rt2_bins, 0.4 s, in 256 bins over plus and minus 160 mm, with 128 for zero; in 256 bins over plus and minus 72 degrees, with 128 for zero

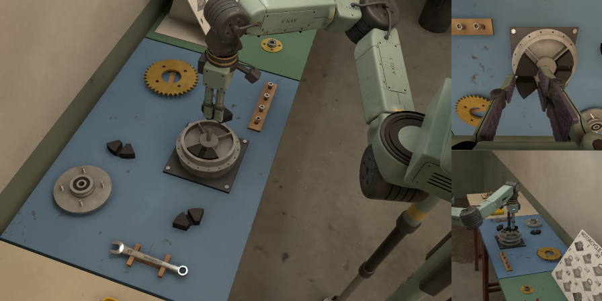R 632 -36 145, 1 -1 -100, -15 99 -1, 35. Base. Camera 337 621 903, 23 -57 -79, -89 -46 8

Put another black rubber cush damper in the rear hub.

0 127 128 107 128 128 128 187 128 128 128
